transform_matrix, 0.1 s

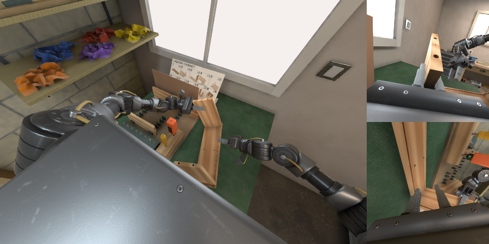R 485 28 127, 10 76 -65, -47 61 64, 36. L 586 213 206, 32 -94 10, -95 -32 0, 15. Base. Head 34 55. Camera 110 40 761, 47 32 -82, 56 -83 0
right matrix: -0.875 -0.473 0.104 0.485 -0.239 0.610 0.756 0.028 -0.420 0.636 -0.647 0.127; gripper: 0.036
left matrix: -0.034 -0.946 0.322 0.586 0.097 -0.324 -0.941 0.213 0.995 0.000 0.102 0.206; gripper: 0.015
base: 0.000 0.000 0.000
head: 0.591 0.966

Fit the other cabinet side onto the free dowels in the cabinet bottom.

right matrix: -0.919 -0.394 -0.024 0.479 -0.254 0.544 0.799 0.010 -0.302 0.741 -0.600 0.115
left matrix: -0.032 -0.946 0.322 0.586 0.093 -0.324 -0.942 0.214 0.995 0.000 0.099 0.204; gripper: 0.000
